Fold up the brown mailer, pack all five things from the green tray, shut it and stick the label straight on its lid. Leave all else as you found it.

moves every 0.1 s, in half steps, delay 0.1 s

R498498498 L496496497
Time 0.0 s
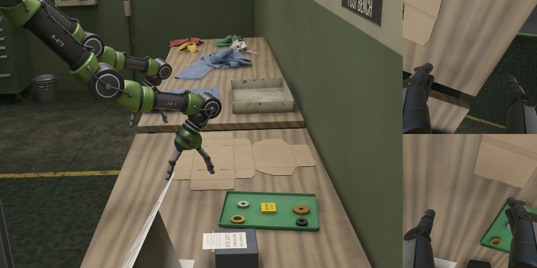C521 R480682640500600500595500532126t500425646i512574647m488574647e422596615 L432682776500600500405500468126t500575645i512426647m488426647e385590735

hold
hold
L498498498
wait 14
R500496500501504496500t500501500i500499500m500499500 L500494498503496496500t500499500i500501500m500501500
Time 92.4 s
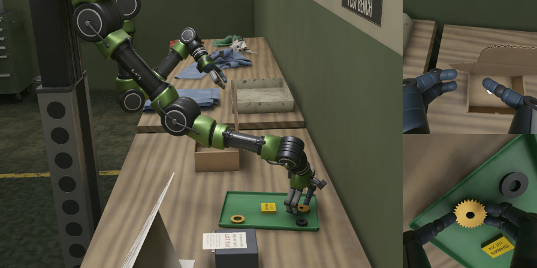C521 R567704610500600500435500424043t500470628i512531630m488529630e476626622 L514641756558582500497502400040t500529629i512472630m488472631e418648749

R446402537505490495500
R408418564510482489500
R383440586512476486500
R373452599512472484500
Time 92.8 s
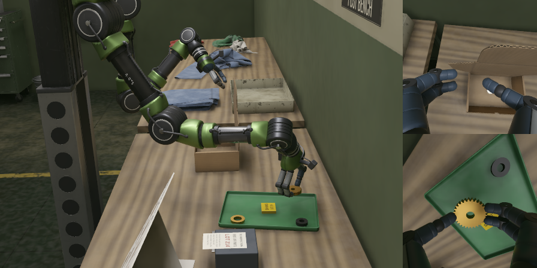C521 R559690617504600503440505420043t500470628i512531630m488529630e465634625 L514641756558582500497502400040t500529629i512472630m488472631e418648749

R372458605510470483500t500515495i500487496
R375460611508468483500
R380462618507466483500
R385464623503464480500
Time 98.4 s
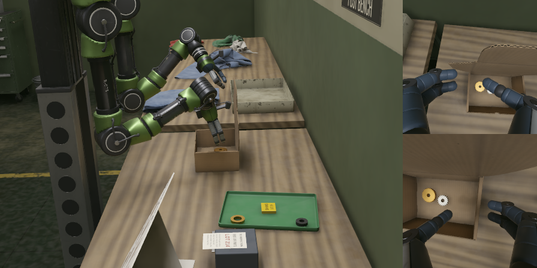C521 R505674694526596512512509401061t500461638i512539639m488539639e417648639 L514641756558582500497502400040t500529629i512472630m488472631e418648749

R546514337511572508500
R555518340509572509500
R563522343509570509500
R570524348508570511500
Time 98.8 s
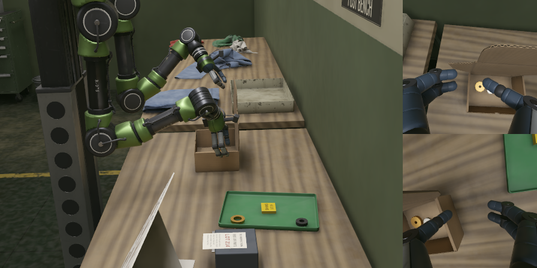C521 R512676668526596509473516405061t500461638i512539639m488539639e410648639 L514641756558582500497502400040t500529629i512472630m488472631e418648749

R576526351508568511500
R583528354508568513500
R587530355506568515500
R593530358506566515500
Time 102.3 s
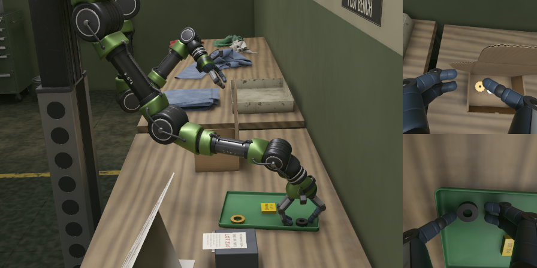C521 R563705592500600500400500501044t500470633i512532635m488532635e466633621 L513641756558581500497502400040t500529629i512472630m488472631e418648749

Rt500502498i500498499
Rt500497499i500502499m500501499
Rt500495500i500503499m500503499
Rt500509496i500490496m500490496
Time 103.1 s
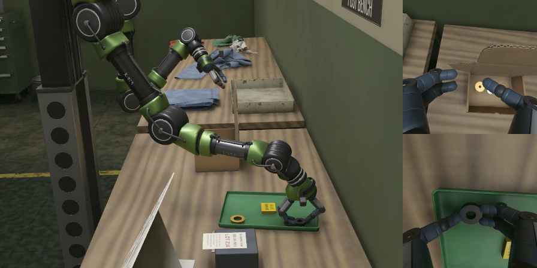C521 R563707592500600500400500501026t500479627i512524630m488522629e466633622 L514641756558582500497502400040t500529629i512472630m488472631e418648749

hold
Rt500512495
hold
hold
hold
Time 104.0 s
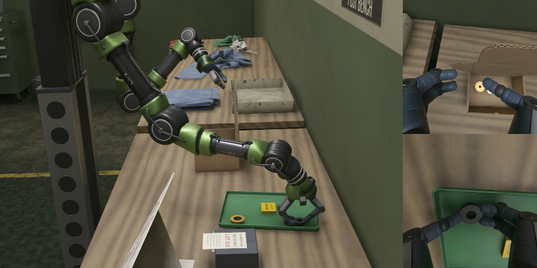C521 R563705592500600500400500501026t500479627i512524630m488522630e466633622 L514641756558582500497502400040t500529629i512472630m488472631e418648749

R447412557500476498500
R416440591502462498500
R395464616505454497500
R389472628507450497500
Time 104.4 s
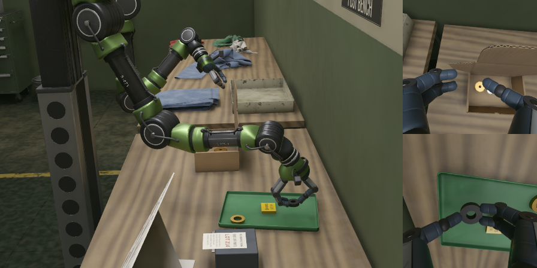C521 R557692599501600500400501490026t500479627i512524630m488522630e457639626 L514641756558582500497502400040t500529629i512472630m488472631e418648749

R388474632509450495500
R388472632511452493500
R392472634511454493500
R394472636511454493500
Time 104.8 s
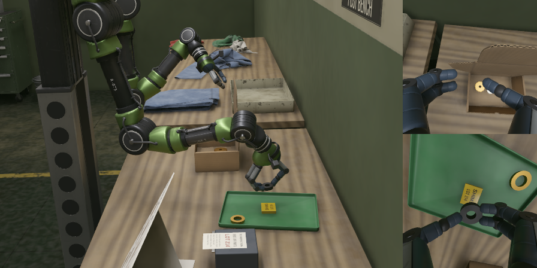C521 R539687619504600504407505464026t500479627i512524630m488522630e438646634 L514641756558582500497502400040t500529629i512472630m488472631e418648749

R397472639509454493500
R401474641509454491500
R407476644507454491500
R410478647507454493500
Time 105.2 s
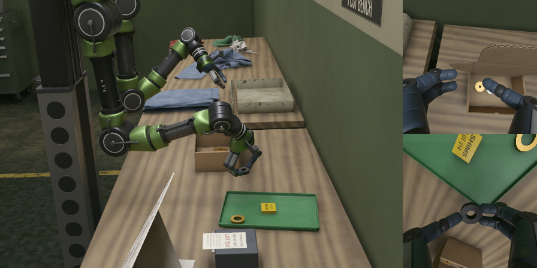C521 R523683642506599509419511442026t500479627i512524630m488522630e422648639 L514641756558582500497502400040t500529629i512472630m488472631e418648749

R416480652505454493500
R421484654503454494500
R427488657501454494500
R433490660499452496500
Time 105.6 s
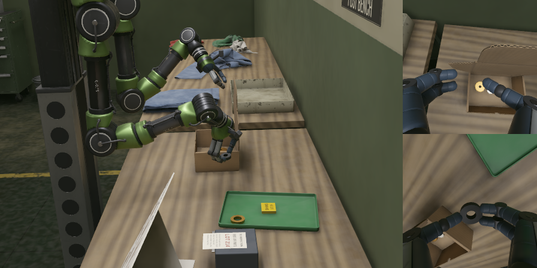C521 R509680666508599513437515424026t500479627i512524630m488522630e410648639 L514641756558582500497502400040t500529629i512472630m488472631e418648749

R438494663496452497500
R446498666492452499500t500511496i500486494m500489495
R454502669490450501500
R459508672488450502500
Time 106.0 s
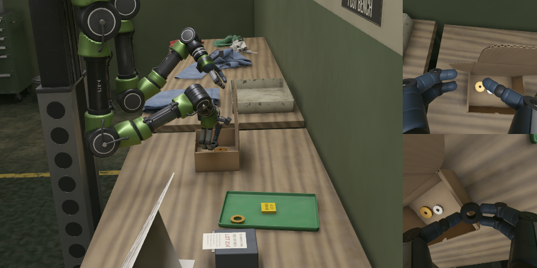C521 R499679691507599512459514410026t500479627i512524630m488522630e411648637 L514641756558582500497502400040t500529629i512472630m488472631e418648749

R467512673485450504500
R474522670485452506500
R482548643487460504500
R487578605489470505500
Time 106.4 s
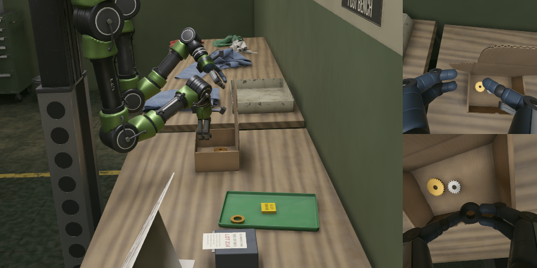C521 R494681719503600504485505401026t500478628i512523630m488521630e425648645 L514641756558582500497502400040t500529629i512472630m488472631e418648749

R491606561
R496618528498490502500
R497608508
R498584502
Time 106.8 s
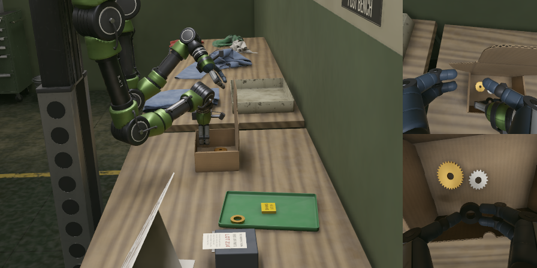C521 R492695732500600499498499400026t500478628i512523630m488521630e432646653 L514641756558582500497502400040t500529629i512472630m488472631e418648749

R498552500
R498528500
hold
hold
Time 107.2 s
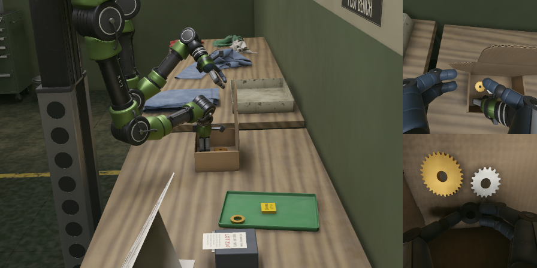C521 R492707733500600499499499400026t500478628i512523630m488521630e432646653 L514641756558582500497502400040t500529629i512472630m488472631e418648749

hold
Rt500509496i500490496m500492496
Rt500503499i500496499m500497499
R498500498t500499500i500501500m500501500
Rt500498500i500502500m500502500
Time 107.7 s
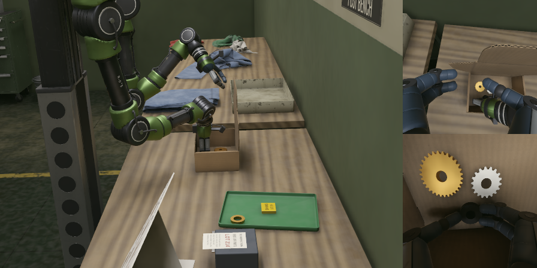C521 R492707733500600500499500400027t500478628i512523630m488521630e432646653 L514641756558582500497502400040t500529629i512472630m488472631e418648749

Rt500497500i500503500m500504500
Rt500496500i500504500m500504500
Rt500492501i500506500m500507500
Rt500491501i500507500
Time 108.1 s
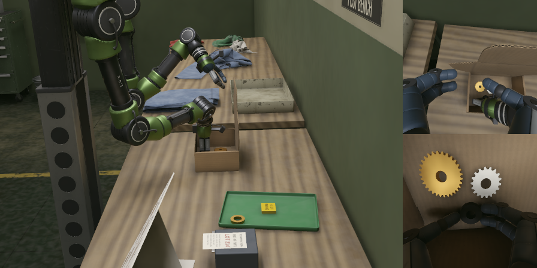C521 R492707732500600500499500400033t500475628i512526630m488525630e431646653 L514641756558582500497502400040t500529629i512472630m488472631e418648749

Rt500492502i500506500
Rt500493502i500502500
Ri500499500
R498500500i500498500
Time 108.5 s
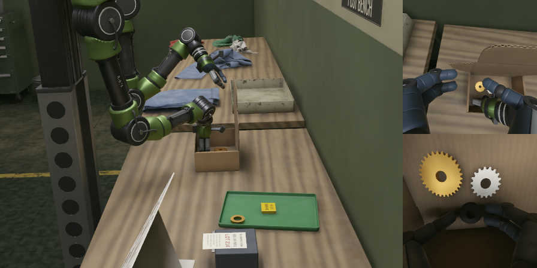C521 R492707732500600500499500400046t500468629i512533630m488530630e431646653 L514641756558582500497502400040t500529629i512472630m488472631e418648749

R498496500i500498500
R498474500
R498446500t500499501
R498410500t500502500
R499388494500502500500t500504499
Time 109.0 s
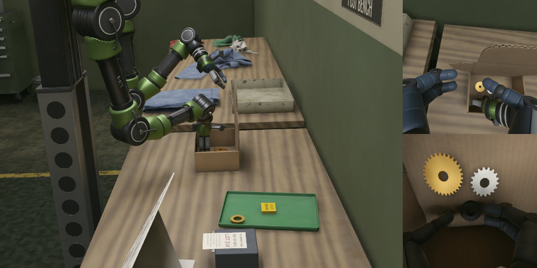C521 R492703732500600500499500400048t500465630i512531630m488530630e431646653 L514641756558582500497502400040t500529629i512472630m488472631e418648749

R501384468503504496500
R501396436503508494500
R503426391505512491500t500501500
R506454357506516489500
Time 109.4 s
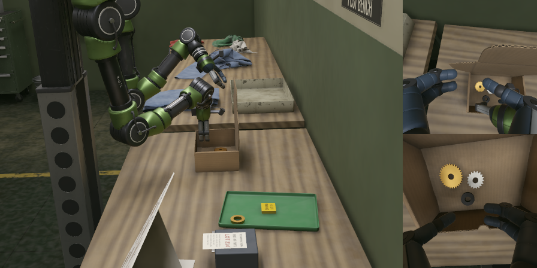C521 R492686729502600501498501400045t500468629i512530630m488530630e430647651 L514641756558582500497502400040t500529629i512472630m488472631e418648749

R513476336508518489500
R520486329507518491500
R531492329507518495500
R540496332506518499500
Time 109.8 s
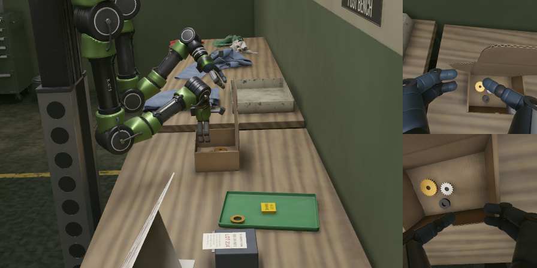C521 R495680705508600505489506401044t500469629i512530630m488530630e418648640 L514641756558581500497502400040t500529629i512472630m488472631e418648749

R554500336505516505500
R565506340505512509500
R577510343502508512500
R586516349500504512500
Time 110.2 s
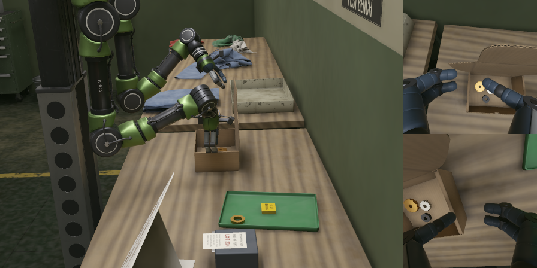C521 R503679679507599509480510403044t500469629i512530630m488530630e414648638 L514641756558582500497502400040t500529629i512472630m488472631e418648749

R592520353498500514500
R595524356496496512500
R597526356495492509500
R597528356491490507500
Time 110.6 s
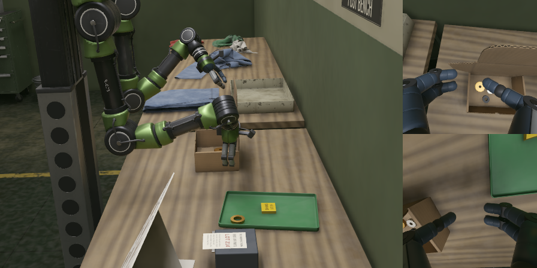C521 R517682655500600509478509403044t500469629i512530630m488530630e429647639 L514641756558582500497502400040t500529629i512472630m488472631e418648749

R593528358490486503500
R587526359488484498500
R577524368489484494500
R568522380491486493500
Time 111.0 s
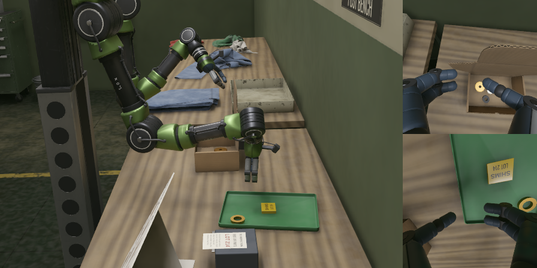C521 R533687632497600505485504401044t500469629i512530630m488530630e448643632 L514641756558582500497502400040t500529629i512472630m488472631e418648749

R547514414493490493500
R525508449495494495500
R509502479
hold
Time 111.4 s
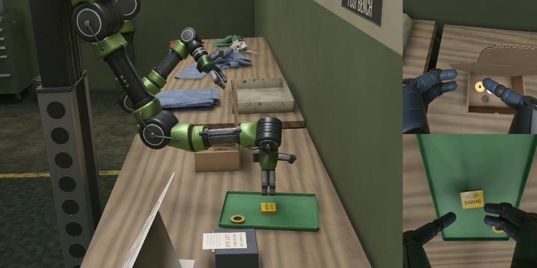C521 R542690616500600501491501400044t500469629i512530630m488530630e459638626 L514641756558582500497502400040t500529629i512472630m488472631e418648749

hold
hold
hold
R498508500t500491510i500508510m500509510
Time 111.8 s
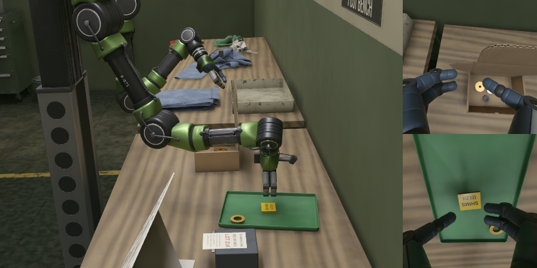C521 R542690615500600500492500400044t500469629i512530630m488530630e459638625 L514641756558582500497502400040t500529629i512472630m488472631e418648749

R496518501500498500500t500490514i500509514m500510514
R496530501
R494538501t500494506i500505506m500504506
R496550501t500497503i500503503m500503503
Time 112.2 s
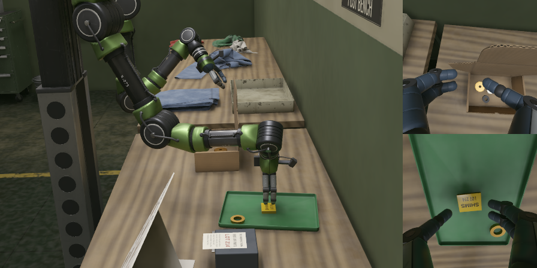C521 R542694615500600500493500400064t500459642i512540644m488541643e459638625 L514641756558582500497502400040t500529629i512472630m488472631e418648749

R494558501
R496548501
R496530501
hold
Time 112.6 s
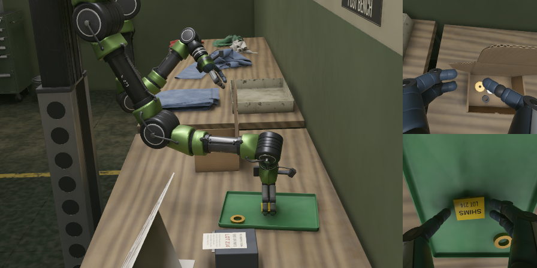C521 R542702615500600500493500400070t500456644i512543646m488543645e459638625 L514641756558582500497502400040t500529629i512472630m488472631e418648749

hold
hold
Rm500499500
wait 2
R498512502t500508489i500492489m500491489
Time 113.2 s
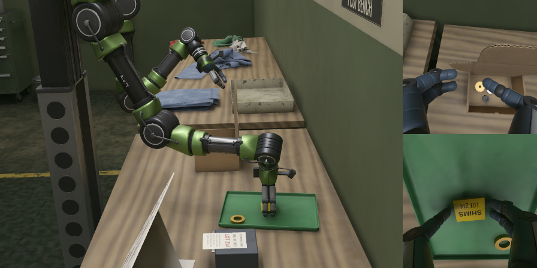C521 R542703615500600500493500400070t500456644i512543646m488544645e459638625 L514641756558582500497502400040t500529629i512472630m488472631e418648749

R498518502t500512485i500488485m500488485
R498522500t500511487i500489487m500489487
R498518500t500504498i500500501m500500501
R498512500t500507502i500497504m500497504
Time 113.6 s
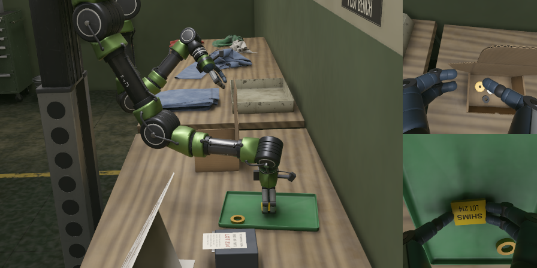C521 R542706615500600500493500400051t500465632i512533632m488533632e459638625 L514641756558582500497502400040t500529629i512472630m488472631e418648749

Rt500514500i500491502m500491502
Rt500517497i500488499m500488499
Rt500517494i500487496m500486496
Rt500516494m500487495
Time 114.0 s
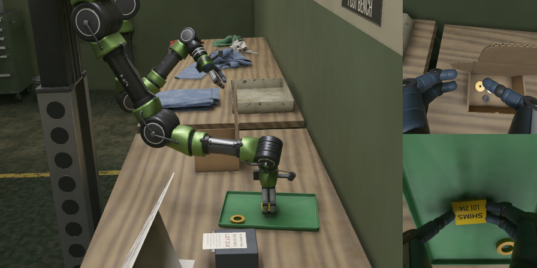C521 R542705615501600500493500400049t500467634i512533636m488533636e460637625 L513641756558581500497502400040t500529629i512472630m488472631e418648749

Rm500487496
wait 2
R496492499
R496470501
R490434511502500500500
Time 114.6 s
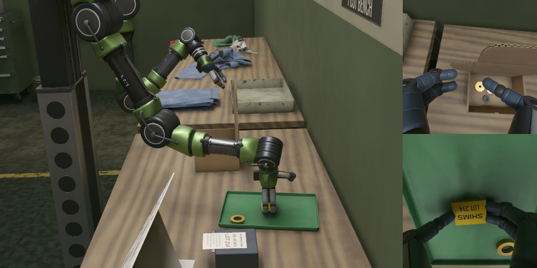C521 R542705615500600500493500400049t500467633i512533635m488533635e460637625 L514641756558581500497502400040t500529629i512472630m488472631e418648749

R480406529502500498500
R454414570507502497500
R430436609510504497500
R412460637514506498500
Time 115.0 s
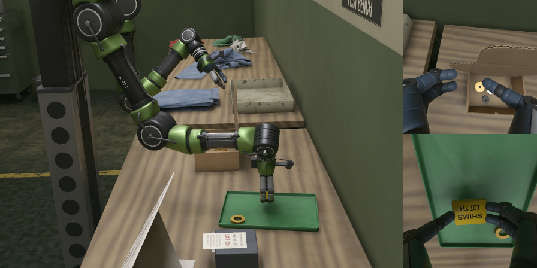C521 R540694619501600501492501400049t500467633i512533635m488533635e455640628 L514641756558582500497502400040t500529629i512472630m488472631e418648749

R406468646515506496500
R402470648513506494500
R400470647512506490500
R398466645508506487500
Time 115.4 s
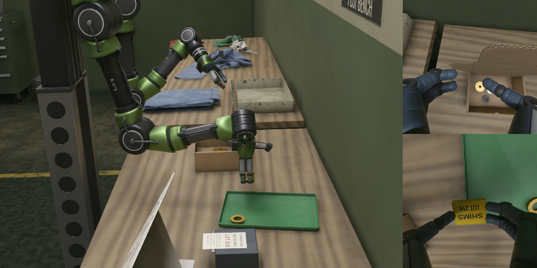C521 R525688642504600508489508401049t500467633i512533635m488533635e437646636 L514641756558582500497502400040t500529629i512472630m488472631e418648749

R400464647504504486500
R404464648498502488500
R411466653493498489500
R423474659491494495500
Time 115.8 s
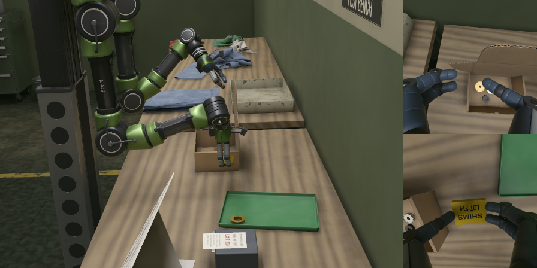C521 R510682666511599509487511401049t500467633i512533635m488533635e417648639 L514641756558582500497502400040t500529629i512472630m488472631e418648749

R436482665490490503500
R451496671490486511500
R464510669489484519500
R477540648493486519500
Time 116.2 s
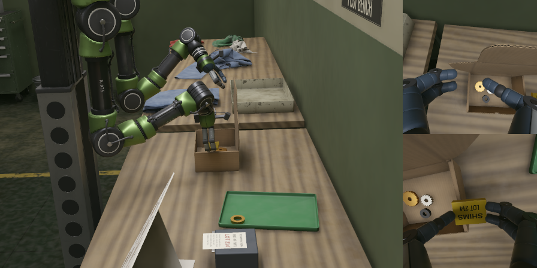C521 R498679692511599503492504400049t500467633i512533635m488533635e415648638 L514641756558582500497502400040t500529629i512472630m488472631e418648749

R486572615495488518500
R490604569
R495620534
R497610510
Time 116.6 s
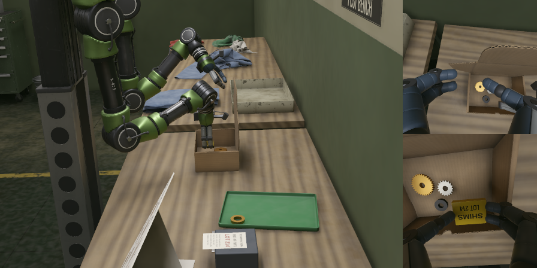C521 R495689712501600500499500400049t500467633i512533635m488533635e425648645 L514641756558582500497502400040t500529629i512472630m488472631e418648749

R500588500
R500556498500500500500
R500530498
hold
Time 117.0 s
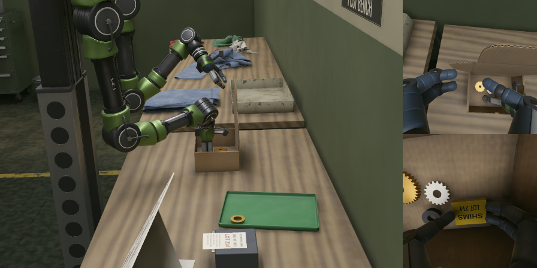C521 R495704714500600500499500400049t500467633i512533635m488533635e425648645 L514641756558582500497502400040t500529629i512472630m488472631e418648749

hold
R498502498
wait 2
Rt500508498i500494499m500494499
Rt500500501i500499500m500499500
R498500500t500499502i500501502m500501502
Rt500497505i500502505m500502505
